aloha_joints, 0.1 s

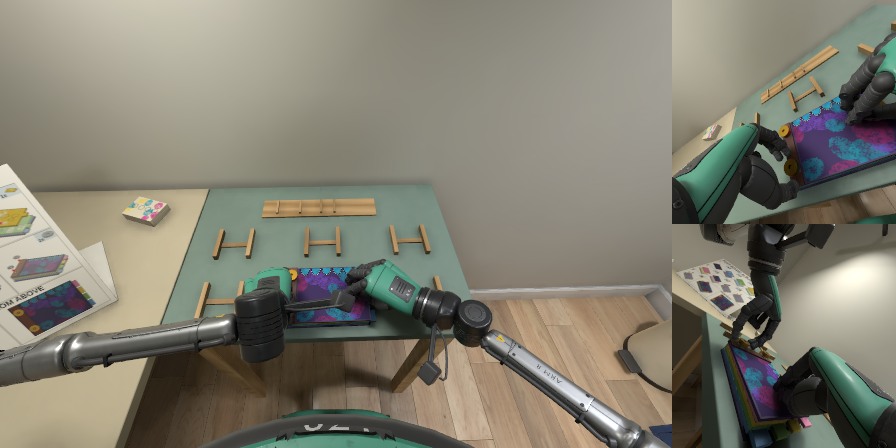R joints -7 42 -33 111 -65 19 88, 361 -33 36, 36 55 -75, 38 65 66, 0, tips 14 50 121, 23 52 126, 3 53 127, -13 47 122, -27 49 109. L joints 36 45 -79 133 4 -95 92, 322 94 50, 0 1 -100, -98 -21 -1, 35, tips 15 -22 124, 23 -72 126, 6 -72 125, -10 -41 66, -21 -40 59. Torso joints 333. Base. Head 0 48. Camera 96 0 565, 64 0 -77, 0 -100 0
[0.631, 0.790, -1.377, 2.314, 0.067, -1.658, 1.598, 0.37, 0.015, -0.022, 0.124, 0.023, -0.072, 0.126, 0.006, -0.072, 0.125, -0.010, -0.041, 0.066, -0.021, -0.040, 0.059, -0.115, 0.730, -0.579, 1.932, -1.132, 0.328, 1.539, 0.00, 0.014, 0.050, 0.121, 0.023, 0.052, 0.126, 0.003, 0.053, 0.127, -0.013, 0.047, 0.122, -0.027, 0.049, 0.109, 0.333, 0.000, 0.000, 0.000, -0.002, 0.834]

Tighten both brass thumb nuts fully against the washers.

[0.629, 0.790, -1.378, 2.304, 0.067, -1.647, 1.595, 0.37, 0.015, -0.022, 0.124, 0.023, -0.072, 0.126, 0.006, -0.073, 0.125, -0.010, -0.041, 0.066, -0.021, -0.040, 0.059, -0.104, 0.727, -0.593, 1.906, -1.138, 0.331, 1.547, 0.00, 0.016, 0.048, 0.122, 0.021, 0.044, 0.124, 0.004, 0.046, 0.124, -0.013, 0.047, 0.122, -0.027, 0.049, 0.109, 0.333, 0.000, 0.000, 0.000, -0.005, 0.833]
